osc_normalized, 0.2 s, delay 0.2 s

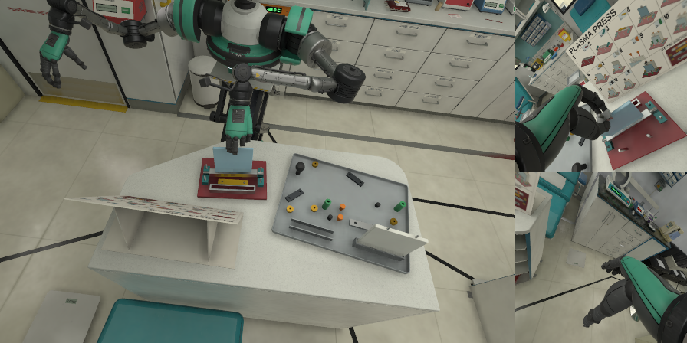R 399 -521 221, -1 0 -100, 98 -20 -1, 96, tips 15 -12 123, 21 106 124, 4 106 125, -13 107 122, -28 104 102. L 503 112 203, 0 0 -100, -97 -24 0, 16, tips 16 -30 125, 23 -62 125, 7 -60 125, -10 -43 56, -22 -42 51. Base. Camera 1013 278 868, -55 -8 -83, -26 96 8

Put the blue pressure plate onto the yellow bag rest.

[0.000, 0.000, 0.000, 0.000, 0.000, 0.000, -1.00, 0.000, 0.000, 0.000, 0.000, 0.000, 0.000, 0.000, 0.000, 0.000, 0.000, 0.000, 0.000, 0.000, 0.000, 0.000, -0.002, 0.000, -0.036, 0.000, 0.000, 0.000, 0.99, 0.000, 0.000, 0.000, 0.000, 0.000, 0.000, 0.000, 0.000, 0.000, 0.000, 0.000, 0.000, 0.000, 0.000, 0.000, 0.000, 0.000, 0.000]
